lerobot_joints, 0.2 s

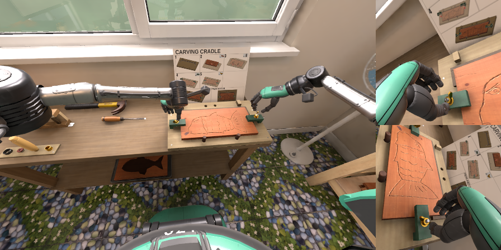R joints 55 67 -48 73 107 -67 -64, 536 -408 82, 1 0 -100, 55 84 0, 22, tips 16 31 123, 21 66 125, 4 68 125, -12 68 122, -28 70 109. L joints 95 18 -104 94 48 -80 101, 543 -3 81, 0 0 -100, -96 -27 0, 33, tips 15 -20 125, 21 -67 126, 4 -69 125, -12 -69 121, -28 -71 109. Torso joints 230. Base. Head -6 44. Camera 141 -9 510, 61 -8 -79, -10 -99 1
{"right_j1.pos": 54.7, "right_j2.pos": 66.8, "right_j3.pos": -47.9, "right_j4.pos": 73.5, "right_j5.pos": 107.1, "right_j6.pos": -67.0, "right_j7.pos": -63.5, "right_grip.pos": 23, "right_thumb_x.pos": 15.7, "right_thumb_y.pos": 30.5, "right_thumb_z.pos": 123.4, "right_index_x.pos": 20.8, "right_index_y.pos": 66.4, "right_index_z.pos": 124.9, "right_middle_x.pos": 4.1, "right_middle_y.pos": 68.4, "right_middle_z.pos": 125.1, "right_ring_x.pos": -12.4, "right_ring_y.pos": 67.8, "right_ring_z.pos": 121.6, "right_little_x.pos": -27.8, "right_little_y.pos": 70.2, "right_little_z.pos": 109.4, "left_j1.pos": 95.3, "left_j2.pos": 18.2, "left_j3.pos": -104.1, "left_j4.pos": 94.0, "left_j5.pos": 48.5, "left_j6.pos": -79.5, "left_j7.pos": 101.1, "left_grip.pos": 35, "left_thumb_x.pos": 15.1, "left_thumb_y.pos": -19.8, "left_thumb_z.pos": 124.6, "left_index_x.pos": 21.1, "left_index_y.pos": -67.2, "left_index_z.pos": 125.6, "left_middle_x.pos": 3.8, "left_middle_y.pos": -69.0, "left_middle_z.pos": 125.3, "left_ring_x.pos": -12.4, "left_ring_y.pos": -68.6, "left_ring_z.pos": 121.2, "left_little_x.pos": -27.9, "left_little_y.pos": -71.0, "left_little_z.pos": 109.5, "t1.pos": 230.0, "forward.pos": 0.0, "left.pos": 0.0, "turn_left.pos": 0.0, "pan.pos": -6.1, "tilt.pos": 43.9}

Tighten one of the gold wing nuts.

{"right_j1.pos": 54.5, "right_j2.pos": 66.5, "right_j3.pos": -47.7, "right_j4.pos": 72.8, "right_j5.pos": 107.7, "right_j6.pos": -68.2, "right_j7.pos": -65.9, "right_grip.pos": 26, "right_thumb_x.pos": 14.9, "right_thumb_y.pos": 26.6, "right_thumb_z.pos": 124.1, "right_index_x.pos": 20.8, "right_index_y.pos": 67.2, "right_index_z.pos": 125.6, "right_middle_x.pos": 4.1, "right_middle_y.pos": 67.8, "right_middle_z.pos": 124.9, "right_ring_x.pos": -12.5, "right_ring_y.pos": 67.4, "right_ring_z.pos": 121.6, "right_little_x.pos": -27.8, "right_little_y.pos": 69.9, "right_little_z.pos": 109.4, "left_j1.pos": 94.0, "left_j2.pos": 15.6, "left_j3.pos": -103.0, "left_j4.pos": 91.5, "left_j5.pos": 49.2, "left_j6.pos": -85.3, "left_j7.pos": 107.6, "left_grip.pos": 28, "left_thumb_x.pos": 15.2, "left_thumb_y.pos": -25.4, "left_thumb_z.pos": 123.6, "left_index_x.pos": 21.1, "left_index_y.pos": -66.9, "left_index_z.pos": 125.4, "left_middle_x.pos": 3.8, "left_middle_y.pos": -67.2, "left_middle_z.pos": 125.2, "left_ring_x.pos": -12.5, "left_ring_y.pos": -68.1, "left_ring_z.pos": 121.3, "left_little_x.pos": -27.8, "left_little_y.pos": -69.7, "left_little_z.pos": 109.5, "t1.pos": 230.1, "forward.pos": -0.2, "left.pos": 0.0, "turn_left.pos": 0.0, "pan.pos": -6.1, "tilt.pos": 43.9}
